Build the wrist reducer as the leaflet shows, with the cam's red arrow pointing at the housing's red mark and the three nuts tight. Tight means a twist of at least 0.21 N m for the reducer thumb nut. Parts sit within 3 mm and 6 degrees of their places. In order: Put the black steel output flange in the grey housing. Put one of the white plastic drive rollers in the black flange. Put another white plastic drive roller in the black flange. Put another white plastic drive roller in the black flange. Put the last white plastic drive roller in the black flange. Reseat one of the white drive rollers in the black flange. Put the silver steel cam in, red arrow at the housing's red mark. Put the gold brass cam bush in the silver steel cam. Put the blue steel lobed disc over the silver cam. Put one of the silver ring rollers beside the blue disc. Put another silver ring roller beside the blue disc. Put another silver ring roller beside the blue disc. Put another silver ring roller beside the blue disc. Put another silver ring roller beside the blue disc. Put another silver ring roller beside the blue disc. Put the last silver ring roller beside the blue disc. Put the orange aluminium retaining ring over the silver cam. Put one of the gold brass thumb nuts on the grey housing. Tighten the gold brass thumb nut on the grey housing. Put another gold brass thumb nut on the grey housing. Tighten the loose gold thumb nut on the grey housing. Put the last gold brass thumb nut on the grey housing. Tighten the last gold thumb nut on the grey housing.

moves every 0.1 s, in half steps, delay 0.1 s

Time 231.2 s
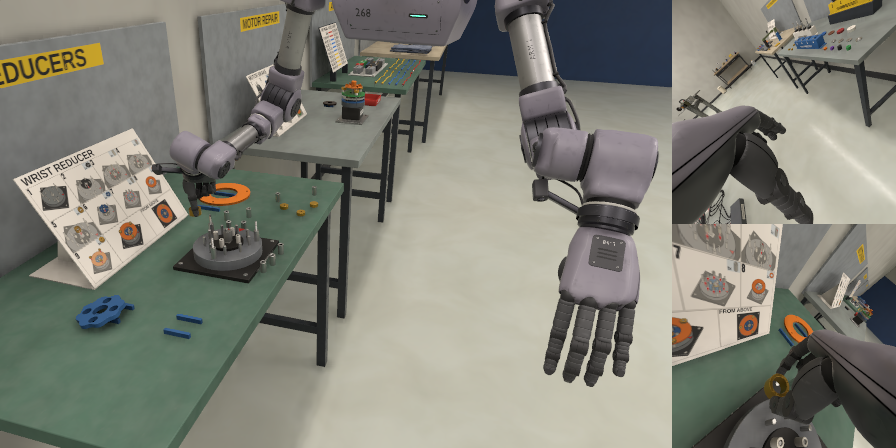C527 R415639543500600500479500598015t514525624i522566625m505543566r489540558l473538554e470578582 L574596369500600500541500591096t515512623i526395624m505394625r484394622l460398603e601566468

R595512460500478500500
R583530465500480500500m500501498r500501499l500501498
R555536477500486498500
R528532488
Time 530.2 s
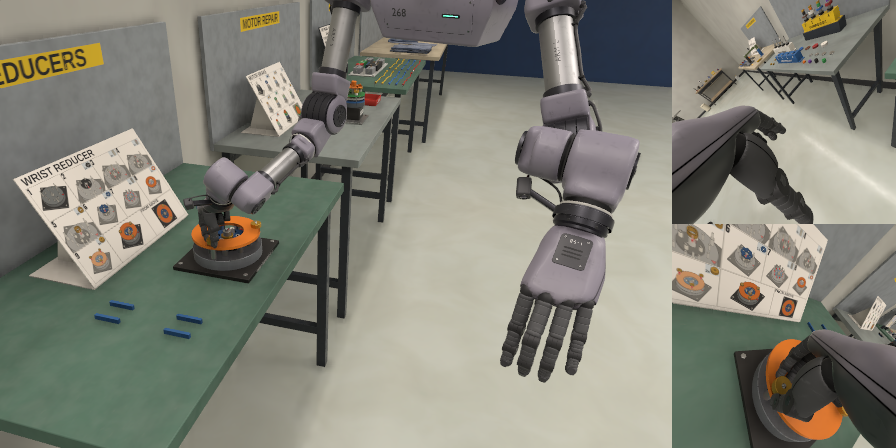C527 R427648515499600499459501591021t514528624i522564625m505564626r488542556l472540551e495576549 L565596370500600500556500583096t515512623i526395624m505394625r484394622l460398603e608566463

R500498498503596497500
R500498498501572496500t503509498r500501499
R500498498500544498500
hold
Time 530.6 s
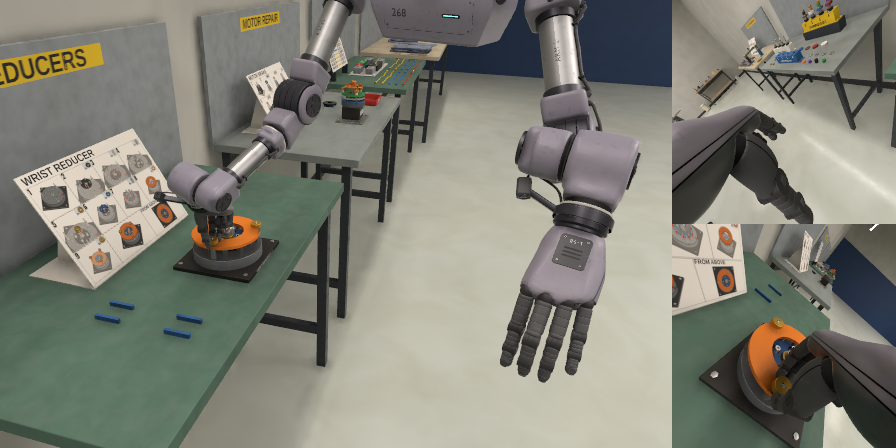C527 R427648515499600500521500598021t515529624i522564625m505565626r488543556l472540551e480567537 L565596370500600500556500583096t515512623i526395624m505394625r484394622l460398603e608566463

hold
hold
Rt500505499i500497499m500496499
R500498500500494500500t500501500i500499500m500499500
R500498500500480500500t500499500i500501500m500501500
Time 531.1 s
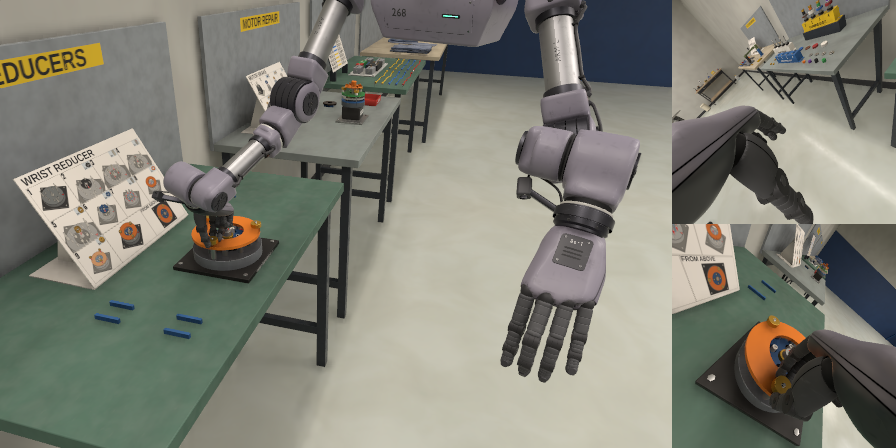C527 R427648515500600500524500597021t516529624i522564626m505565626r488543555l472540551e478565536 L565596370500600500556500583096t515512623i526395624m505394625r484394622l460398603e608566463

R500500498500462500500
R500500498500436500500t500499500i500501500m500501500
R500502498500410500500i500501500m500501500
R502502500500400500500t500496500i500504500m500504500
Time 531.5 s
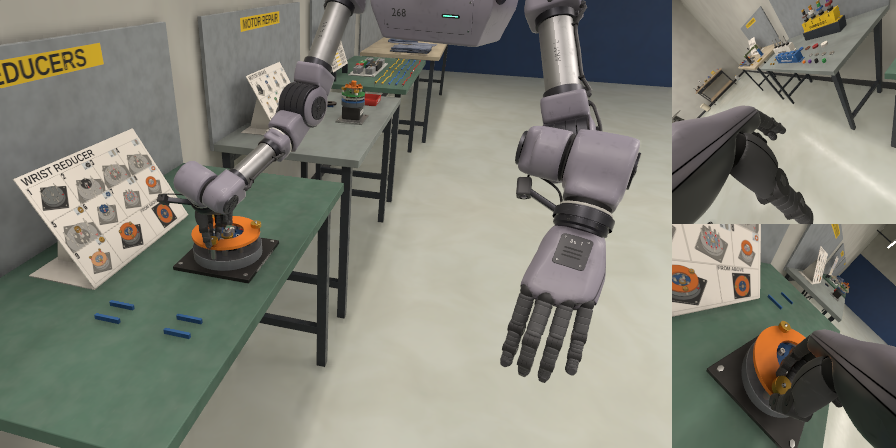C527 R427648515500600500486500599024t516527624i522566626m505566626r488543555l472540551e489573543 L565596370500600500556500583096t515512623i526395624m505394625r484394622l460398603e608566463

R502502500500400500500
R502500500500398500500t500498500r500500501
R502500500500398502500m500501499r500498505l500499504
R502500500498398501500m500500499r500499505l500499505
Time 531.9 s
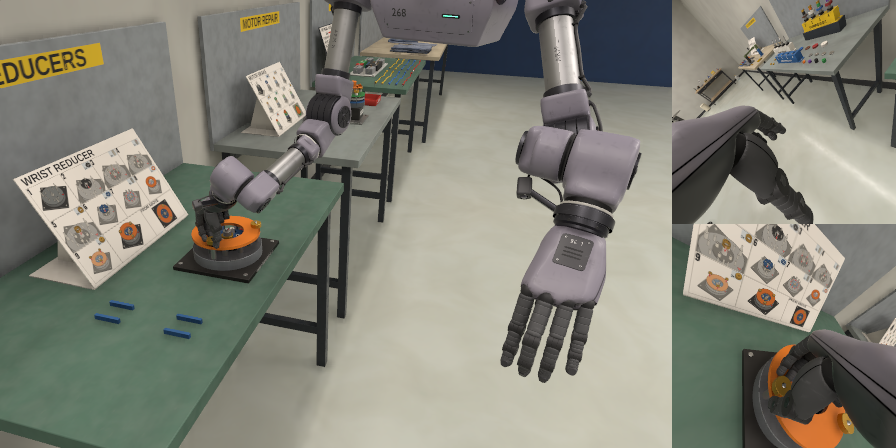C527 R428648514501600501428500570031t516524624i522570626m505570626r488543555l472540551e499579554 L565596370500600500556500583096t515512623i526395624m505394625r484394622l460398603e608566463

R501502502498398501500r500499505l500499506
R501502502498398501500t499500500m500499500r500499505l500499505
R501500502498400500500r500499505
R500498502498398500500r500499504l500499502
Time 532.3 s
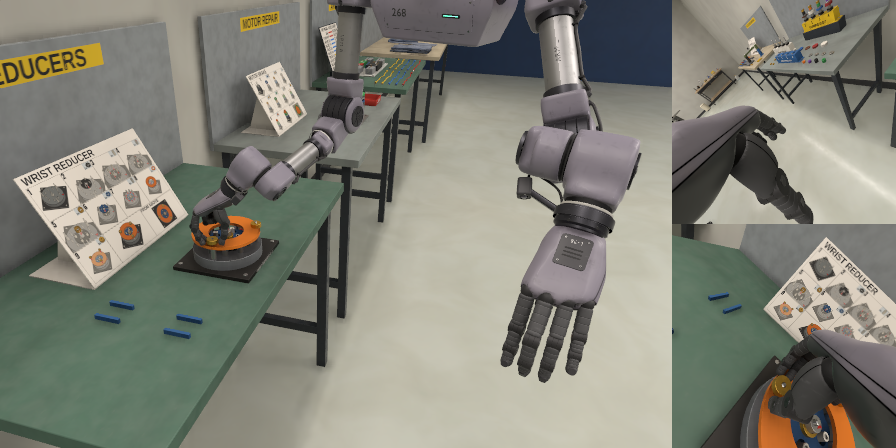C527 R428648515500600501400500501031t515524624i523570626m505570625r488541562l473538557e507582573 L565596370500600500556500583096t515512623i526395624m505394625r484394622l460398603e608566463

R500500502498400500500
R500500502498398500500l500500501
R500500502496400499500
R498498501496400499500
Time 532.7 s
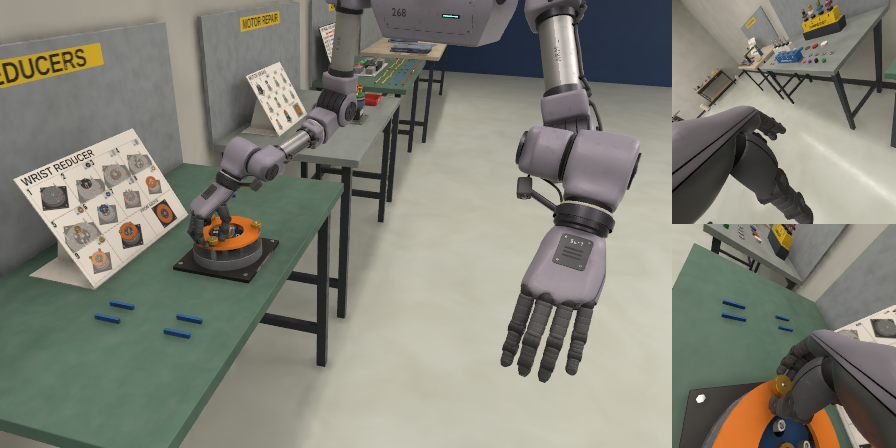C527 R428648515500600502427501431030t515524624i523570626m505569625r489540566l473538559e501581587 L565596370500600500556500583096t515512623i526395624m505394625r484394622l460398603e608566463

R500498500499398498500
R498498500499400498500
R498498500499400498500
R498498501499398496500
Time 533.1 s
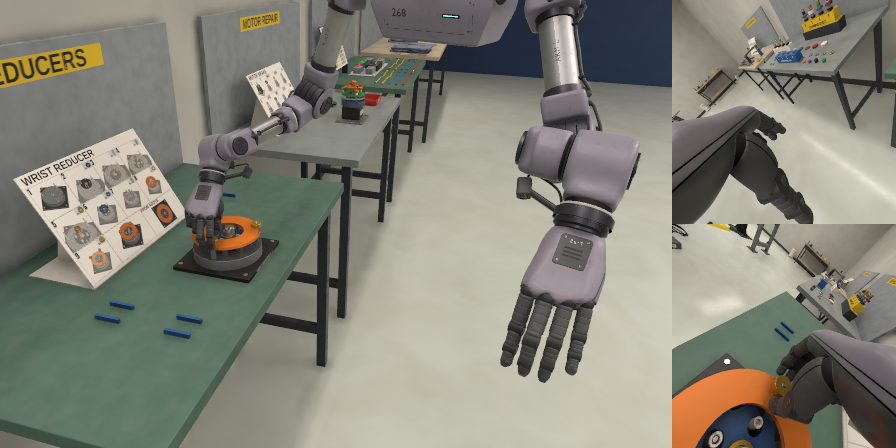C527 R428648515499600501494501400030t515524624i523570626m505569625r489540566l473538560e484576592 L565596370500600500556500583096t515512623i526395624m505394625r484394622l460398603e608566463

R498498500499400496500
R498496500499416496500
R500498500501438496500
R502498500500466498500
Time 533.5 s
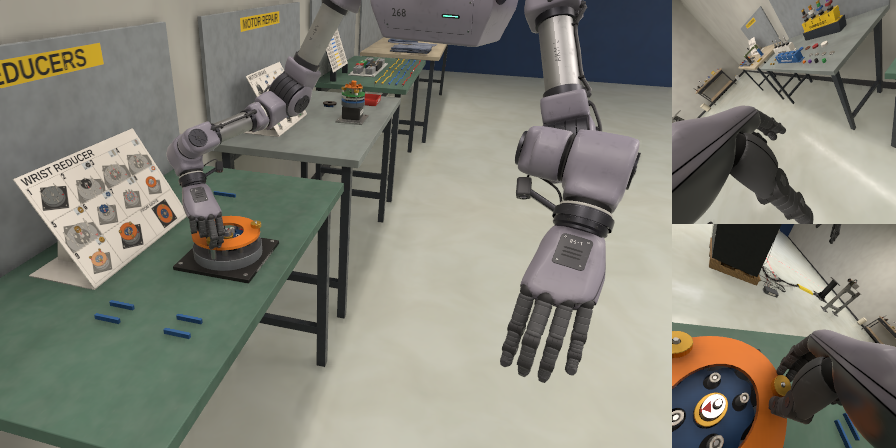C527 R428648515499600500560500420030t515524624i523570626m505569625r489540566l473538560e470572580 L565596370500600500556500583096t515512623i526395624m505394625r484394622l460398603e608566463

R500498498500488498500
hold
hold
R500502500t500502500i500497500m500498500
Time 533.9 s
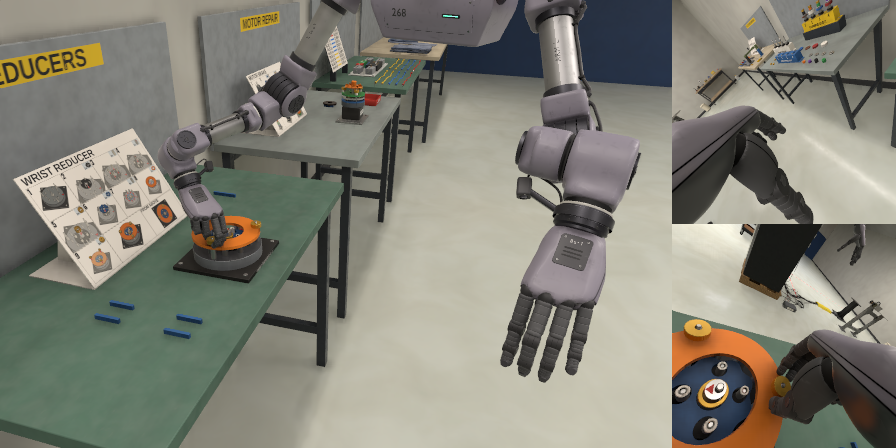C527 R428648515500600500572500430030t515524624i523570626m505569625r489540566l473538560e468571575 L565596370500600500556500583096t515512623i526395624m505394625r484394622l460398603e608566463

R500502502500502500500t500505500i499494500m500495500
R500500500500506500500t500505500i499493500m500495500
R500500500500512500500t500505500i499493500m500495500
R502500500500526500500t501500500i500498500m500495500
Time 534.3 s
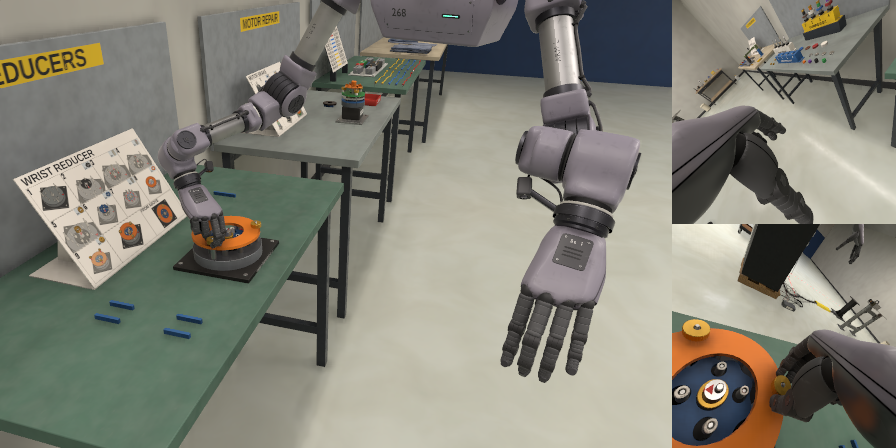C527 R428648515500600500570500429023t515527625i522565626m505565625r489540566l473538560e468571575 L565596370500600500556500583096t515512623i526395624m505394625r484394622l460398603e608566463

R502500500500546500500t501503499i500496499m500499499
R500502500500574500500t501508498i500495498m500498498r500500499l500500499
R500502502500598500500t501511497i500494498m500496498r500500497l500500497
R500502500500608502500
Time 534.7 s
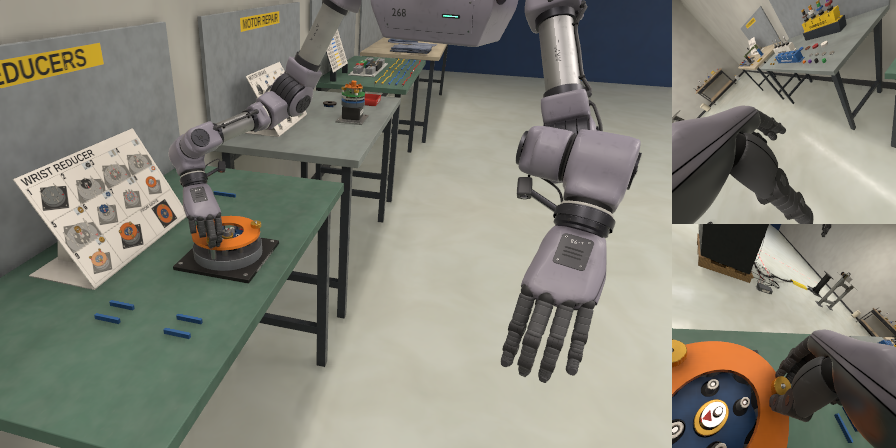C527 R428648515501600501533501405021t515528624i522563626m505565625r489540565l473538559e476574589 L565596370500600500556500583096t515512623i526395624m505394625r484394622l460398603e608566463

R500500500500610502500t501508498r500500497
R500500500500608502500r500500497l500500498
R500502500500606502500m500495498l500500498
R500500500501604502500r500500497l500500498
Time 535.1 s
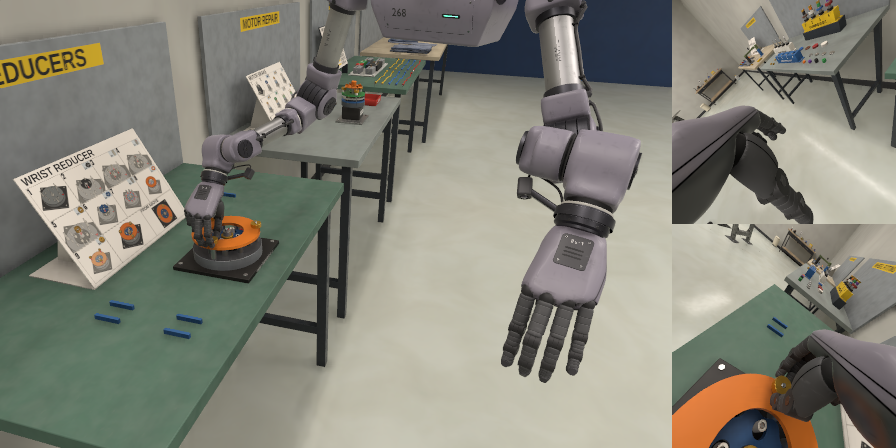C527 R428648515501600500454501411020t515529624i522564626m505565625r489540561l473538556e495579591 L565596370500600500556500583096t515512623i526395624m505394625r484394622l460398603e608566463

R500500500501606502500t500508498r500501497l500500498
R500502500501608502500
R500500498501608502500r500501498l500501498
R500500498503612503500
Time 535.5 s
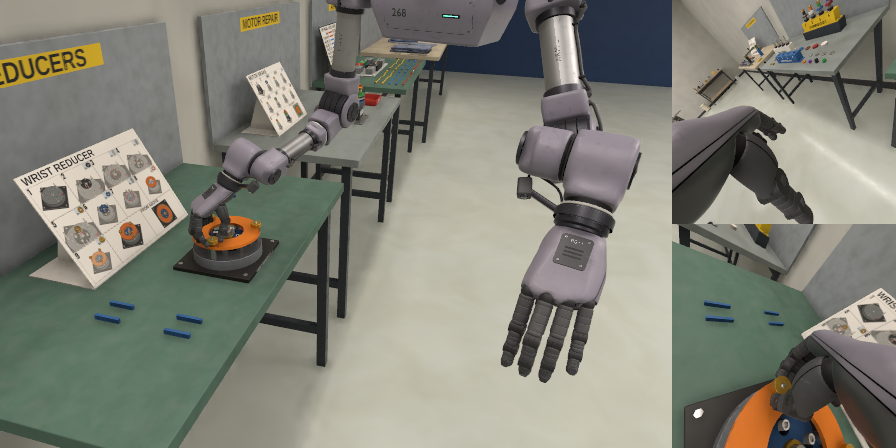C527 R428648515501600499408501461020t515529624i522563626m505564625r488541558l473538554e505581582 L565596370500600500556500583096t515512623i526395624m505394625r484394622l460398603e608566463

R500500500504612501500r500501498l500501498
R500500500502612500500
R500500500502610500500
R500500500502612499500l500501499
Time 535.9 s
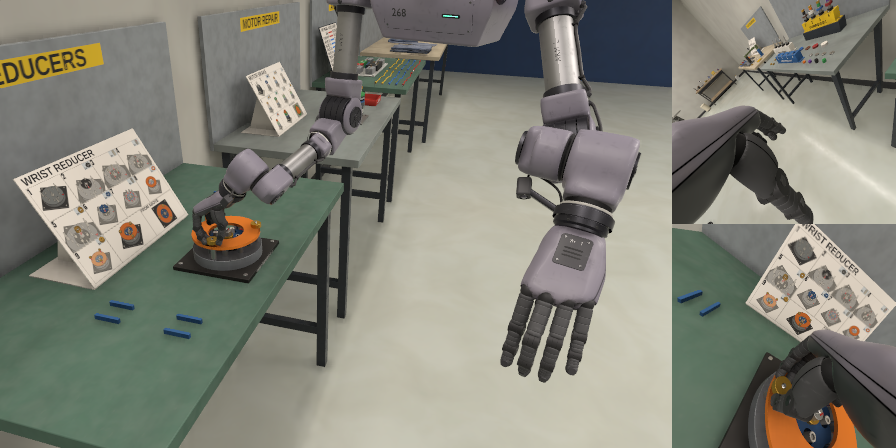C527 R428648515500600499409501542020t514528624i522563626m505564625r488542556l473539552e504581564 L565596370500600500556500583096t515512623i526395624m505394625r484394622l460398603e608566463

R500500500502610499500
R500500500502610499500
R500498500503608497500
R502498499503594497500
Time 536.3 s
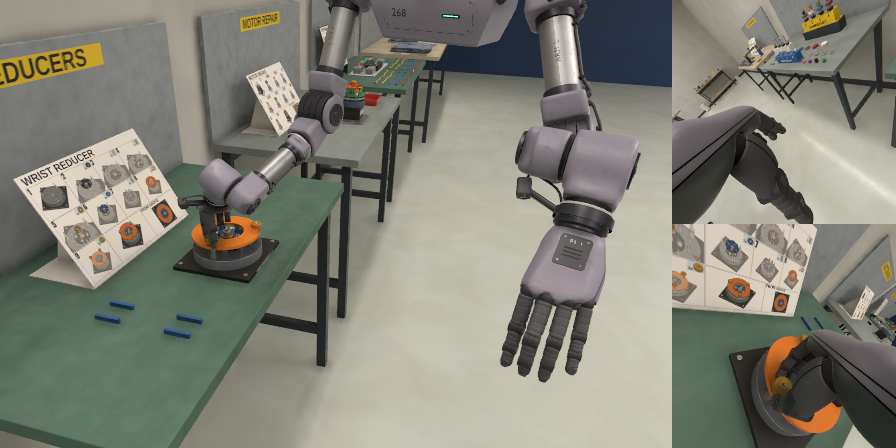C527 R427648515499600499479501598020t513528624i522563625m505565625r488542556l472540551e486571541 L565596370500600500556500583096t515512623i526395624m505394625r484394622l460398603e608566463

R502498499502574499500t503509498r500501500
R502498499500542498500
R500498498500516498500
hold
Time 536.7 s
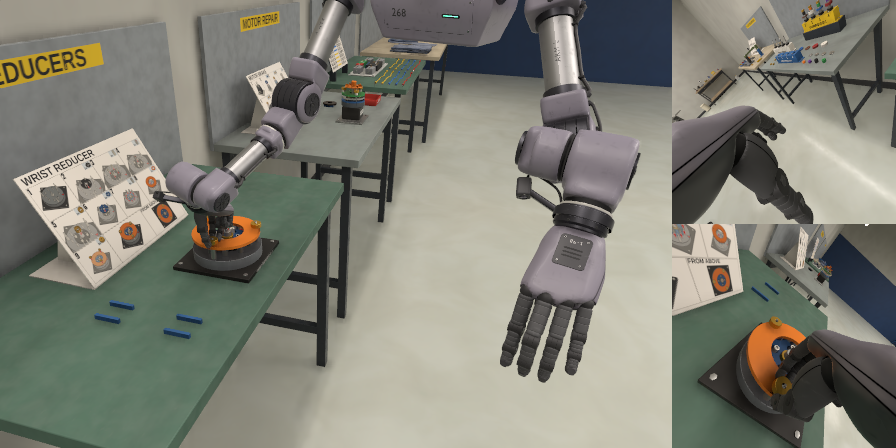C527 R427648515499600500524500597020t514528624i522563626m505564625r488543556l472540551e478566536 L565596370500600500556500583096t515512623i526395624m505394625r484394622l460398603e608566463

hold
R500498498500498498500t501505499i500497499m500497499
R500498498500494498500t500501500i500499500m500499500
R500498498500480500500t500499500i500501500m500501500
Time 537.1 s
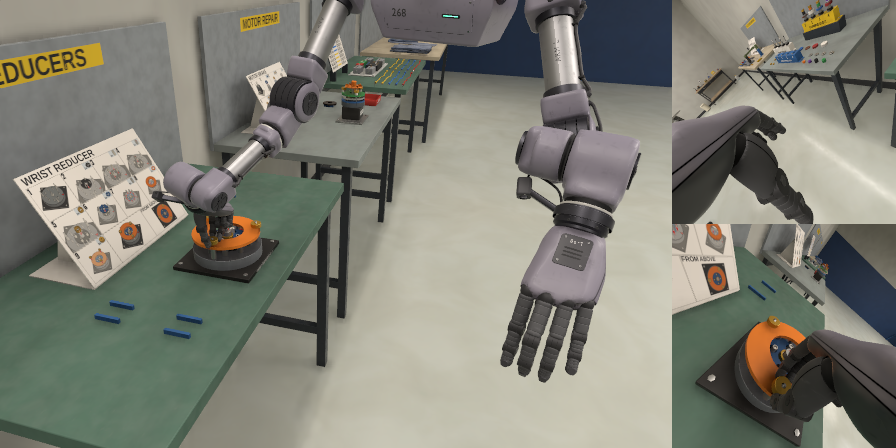C527 R427648515500600501523499597021t515528624i522564626m505565625r488543556l472540551e478565535 L565596370500600500556500583096t515512623i526395624m505394625r484394622l460398603e608566463

R500500498498462500500
R500502498498436500500t500499500m500501500
R500502500500412500500t500498500i500500499m500501500
R502500499500402502500t500496500i500503500m500503500
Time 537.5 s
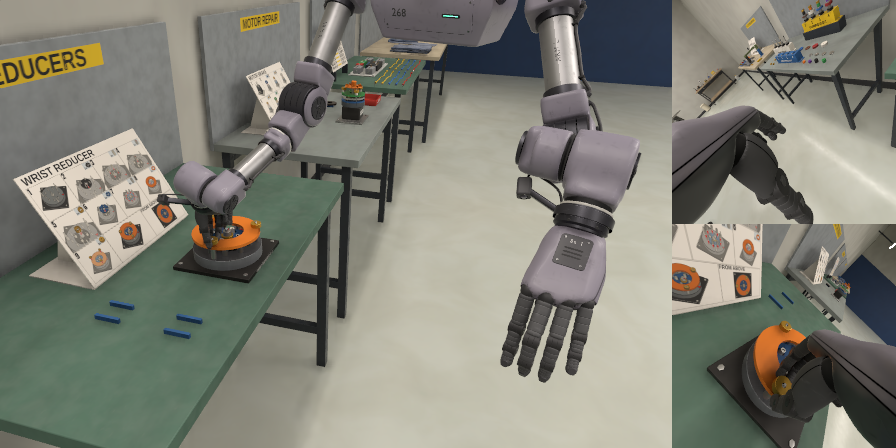C527 R427648515501600500494500600024t515527624i522566626m505566626r488543556l472540551e484570540 L565596370500600500556500583096t515512623i526395624m505394625r484394622l460398603e608566463

R502500499500398502500i500503500m500504500
R502502500500398502500t500499500
R501502502500400502500i500502500m500501500r500498504l500499503
R501500502500400502500m500499500r500497506l501498505
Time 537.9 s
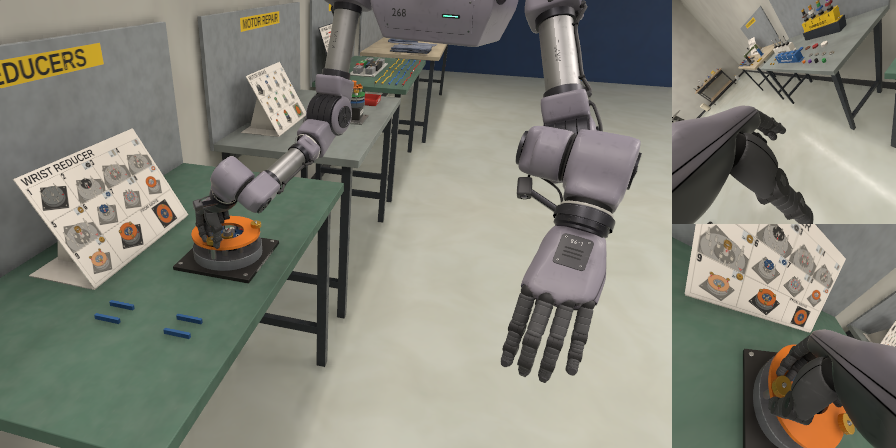C527 R428648514501600500421500562031t515524624i522569626m505570626r488543556l472540551e502580559 L565596370500600500556500583096t515512623i526395624m505394625r484394622l460398603e608566463

R501500502498400501500r500498506
R501500502498398500500r500499505l500499505
R501500502498400500500r500500504
R500500500498398500500l500500503
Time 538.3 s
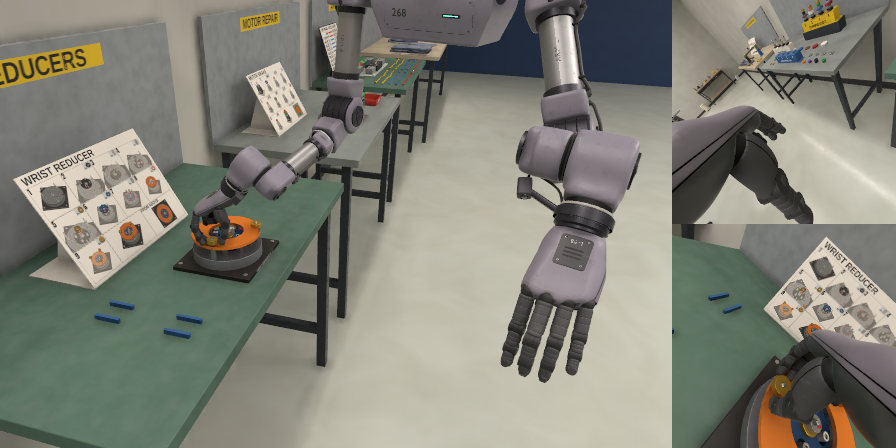C527 R428648515501600501400501501030t515524624i522570626m505569626r489541563l473538556e507582573 L565596370500600500556500583096t515512623i526395624m505394625r484394622l460398603e608566463

R500500502498398500500r500500502
R500500502498398500500l500500501
R500500502498400500500
R498500501496400499500
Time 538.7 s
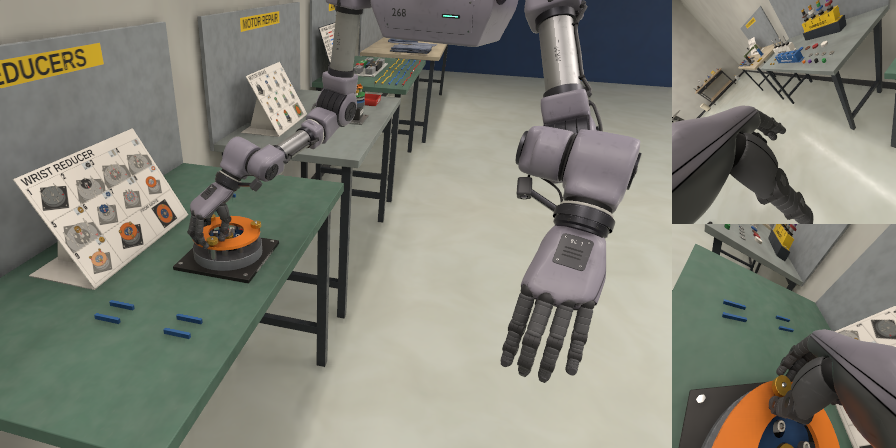C527 R428648515500600502435501424030t515525624i522570626m505569626r489540566l473538559e497580590 L565596370500600500556500583096t515512623i526395624m505394625r484394622l460398603e608566463

R498500501497400497500
R498500501499400498500
R500498502499398498500
R500498502499398496500
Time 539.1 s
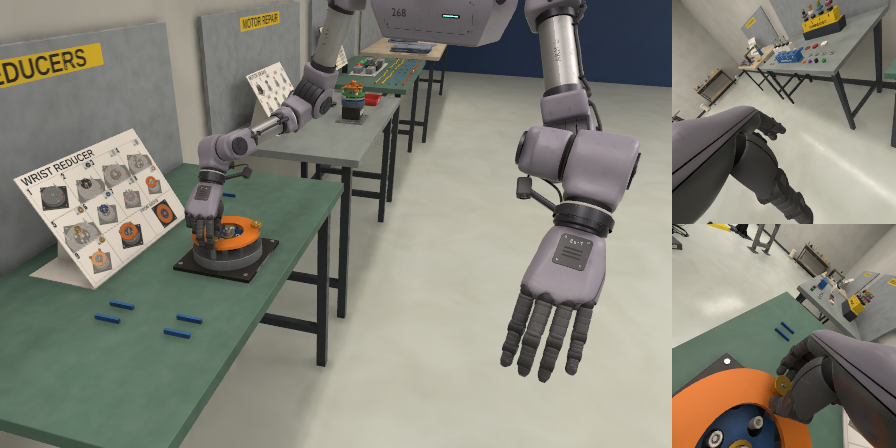C527 R428648515499600501495501400029t515525624i522570626m505569626r489540566l473538559e484576592 L565596370500600500556500583096t515512623i526395624m505394625r484394622l460398603e608566463

R498498501499402496500t500499500
R498498500499418496500
R500498500501438496500
R500498500500468498500
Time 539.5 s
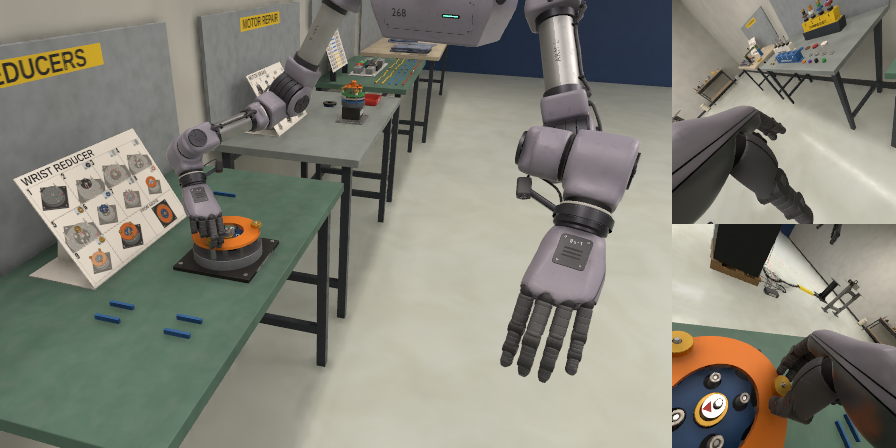C527 R428648515499600500565500424030t515524624i523570626m505569626r489540566l473538559e469572576 L565596370500600500556500583096t515512623i526395624m505394625r484394622l460398603e608566463

R500498500500488498500
hold
R500500500
Rt500501500i500497500m500498500
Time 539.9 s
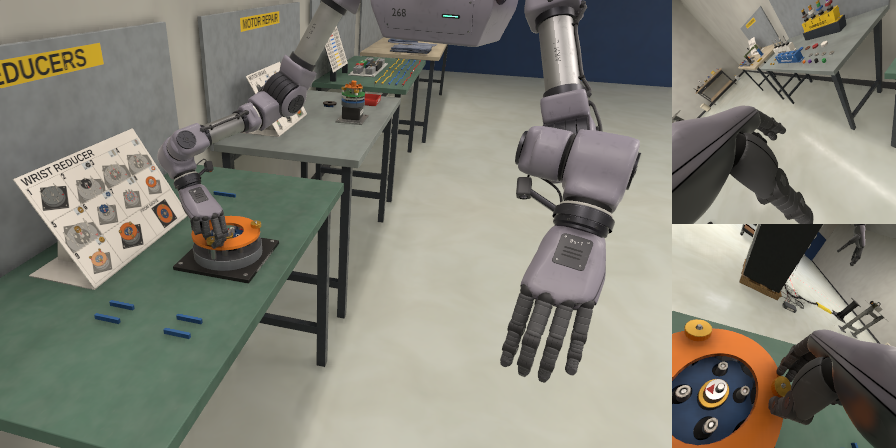C527 R428648515500600500572500431031t515524624i523570626m505569626r489540566l473538559e468571574 L565596370500600500556500583096t515512623i526395624m505394625r484394622l460398603e608566463

R500502500t500505500i499493500m500494500
R500502500500502500500
R500502500500506500500t500504500i499493499m500494499
R500500500500512500500t500501500i500497499m500499499
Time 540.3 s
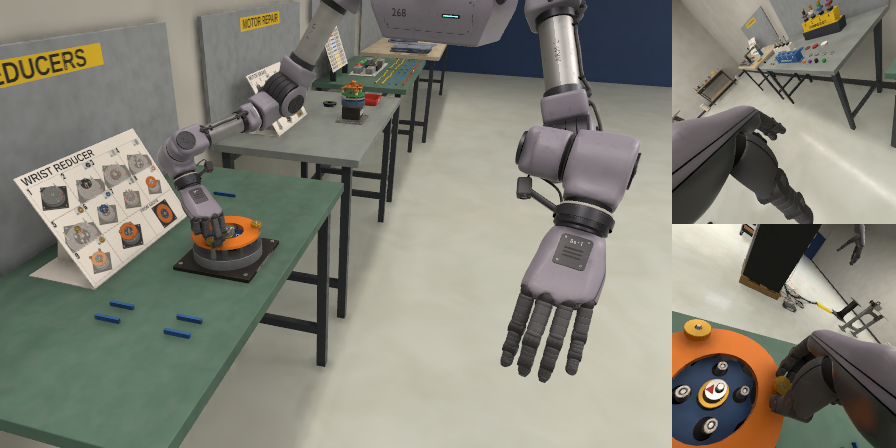C527 R428648515500600500571500430023t515527624i522565626m505565626r489540566l473538559e468571574 L565596370500600500556500583096t515512623i526395624m505394625r484394622l460398603e608566463

R500500500500526500500t500505499i500496499m500498499
R500500500500546500500t501510497i500495498m500496498r500500497l500500497
R500502500500574502500
R500502500500598502500t501509498i500495499m500495499r500500497
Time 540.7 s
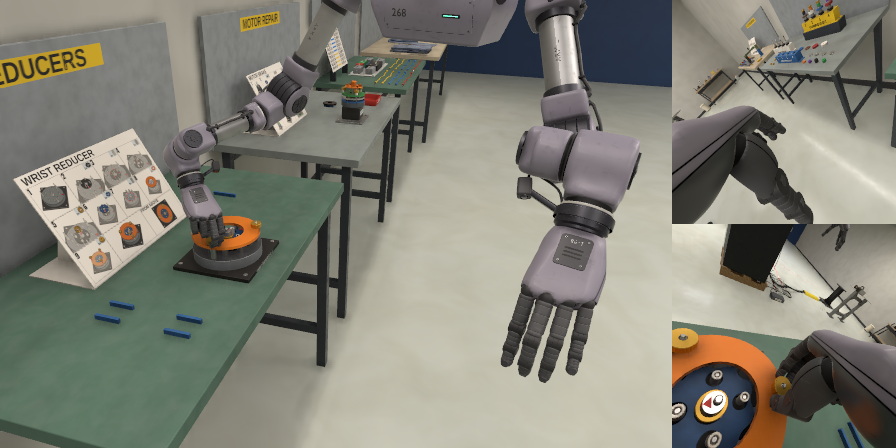C527 R428648515501600500556500417021t515528624i522563625m505564625r489540565l473538559e470573580 L565596370500600500556500583096t515512623i526395624m505394625r484394622l460398603e608566463

R500500500500608500500t501507499r500500497l500500498
R500500500500610500500t501508498l500500498
R500500500500606502500t501508498m500495498r500500497l500500498
R500502500501606502500r500501497l500501498
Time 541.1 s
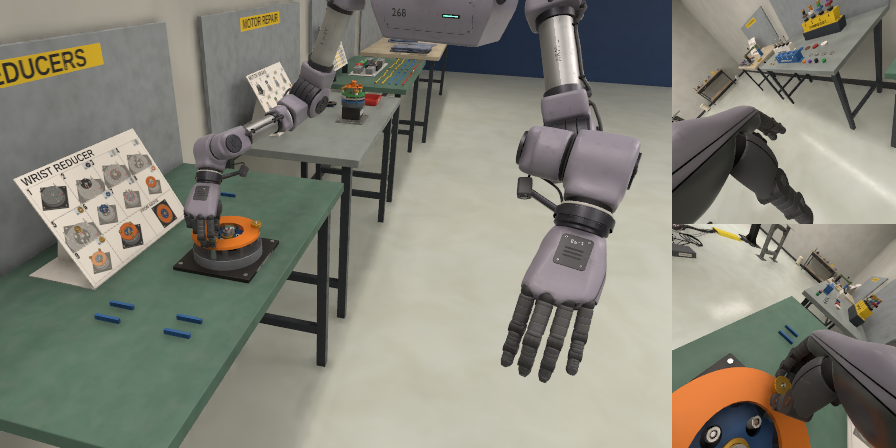C527 R428648515501600501482501402020t515528624i522563626m505564626r489540561l473538555e486577592 L565596370500600500556500583096t515512623i526395624m505394625r484394622l460398603e608566463

R500502500501608502500l500501498
R500502500501604502500i500494498r500501497l500501498
R500502500503604503500
R500502500503608503500
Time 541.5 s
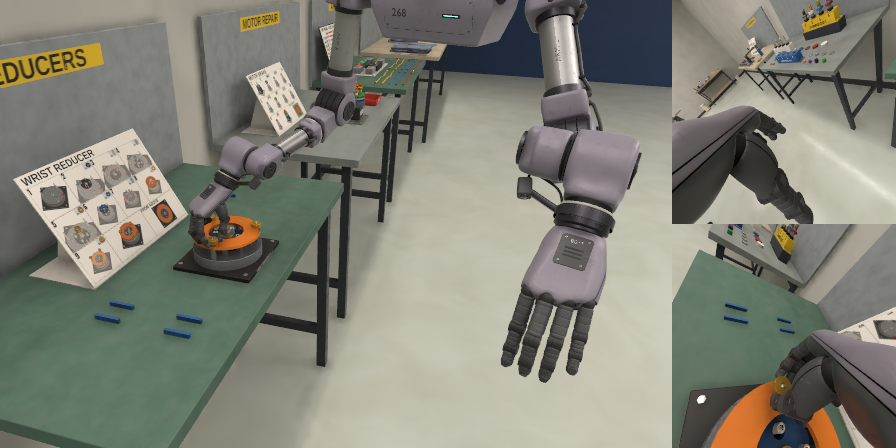C527 R428648515502600499417501444020t515528624i522563626m505564625r488542558l473539553e503581585 L565596370500600500556500583096t515512623i526395624m505394625r484394622l460398603e608566463

R500500500503612503500r500501499l500501499
R500500500502612500500
R500500500502612500500
R500500500504610499500
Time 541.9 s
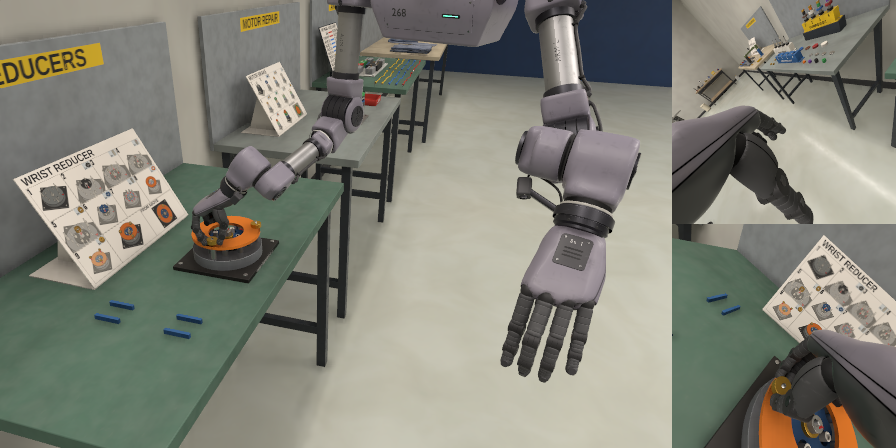C527 R428648515500600499402501522020t515528624i522563625m505564625r488542556l472540552e506581568 L565596370500600500556500583096t515512623i526395624m505394625r484394622l460398603e608566463

R500500500504612499500
R500500500502612499500
R502500500502612499500
R502500499503608497500
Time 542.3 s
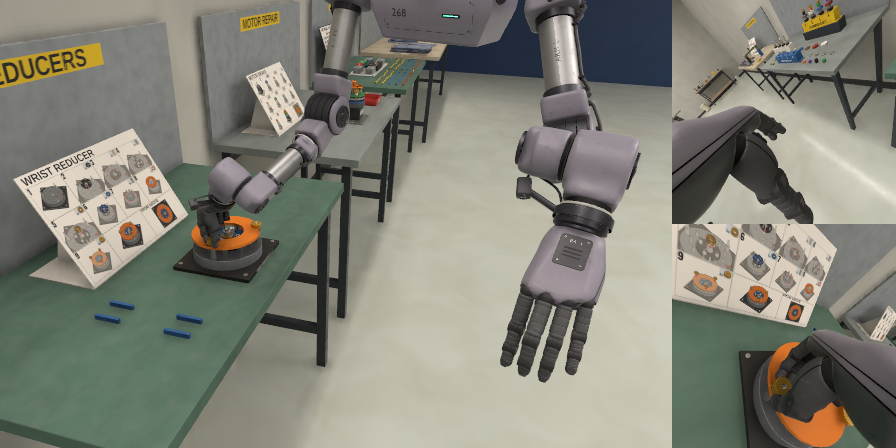C527 R427648515499600499451501587020t514528624i522562625m505564625r488543556l472540551e495576549 L565596370500600500556500583096t515512623i526395624m505394625r484394622l460398603e608566463

R502498499503594497500t503509498i500497499
R502498499501572496500
R502498499501542496500
R502498499500516498500
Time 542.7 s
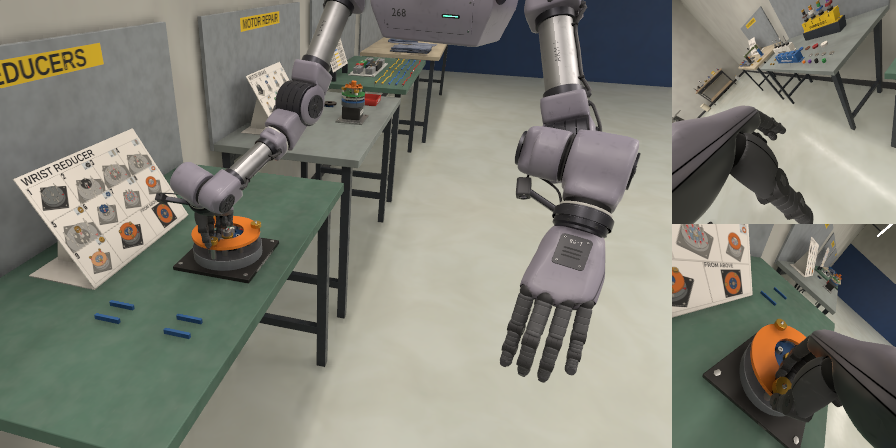C527 R427648515499600500518500598020t515529624i522562625m505564625r488543556l472540551e480567537 L565596370500600500556500583096t515512623i526395624m505394625r484394622l460398603e608566463

hold
Rt500507498i500495499m500494498
Rt500506498i500496499m500495498
R500498498500498498500t500503500i500498500m500498500
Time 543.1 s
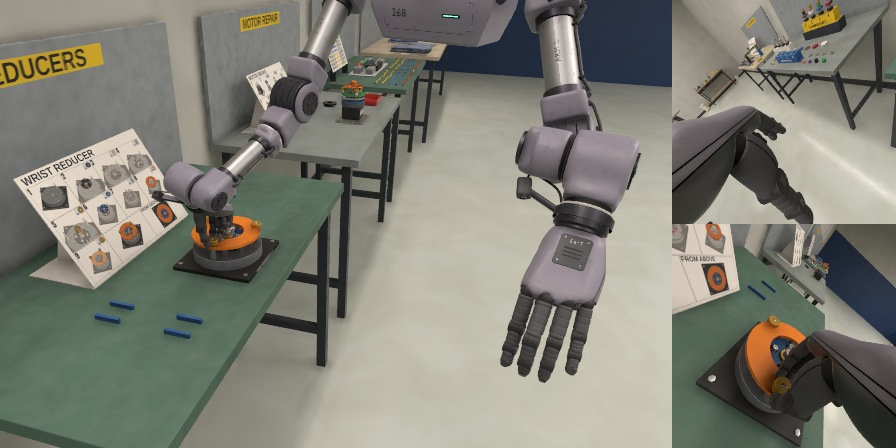C527 R427648515499600500524500597020t516529624i522563625m505564625r488543556l472540551e478565536 L565596370500600500556500583096t515512623i526395624m505394625r484394622l460398603e608566463

R500500498500496498500t501500500i500501500m500501500
R501500496500484500500t500499500
R502500499500466500500i500501500
R502500499500440500500t500498500m500501500
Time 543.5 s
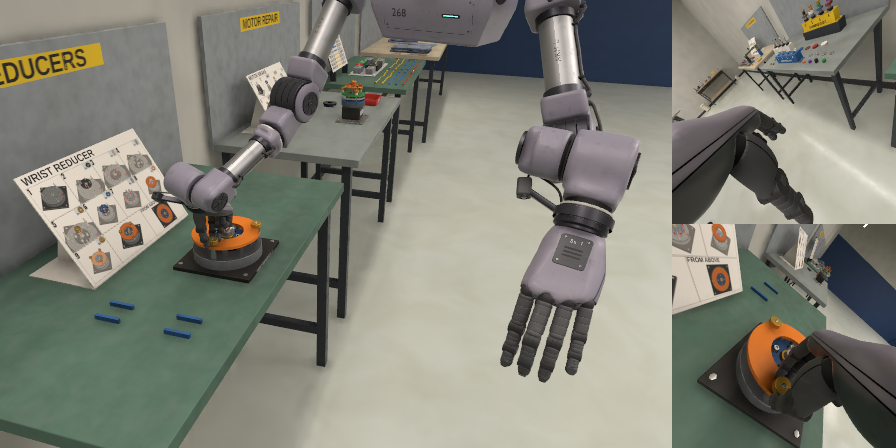C527 R427648515500600500516500599023t517528624i522565626m505566626r488543556l472540551e481567537 L565596370500600500556500583096t515512623i526395624m505394625r484394622l460398603e608566463

R500500498500414500500t500497500i500502500m500502500
R502502499500402500500t500497500i500503499m500503500
R502502500500398502500t500498500m500503499
R502500500498398501500m500501500
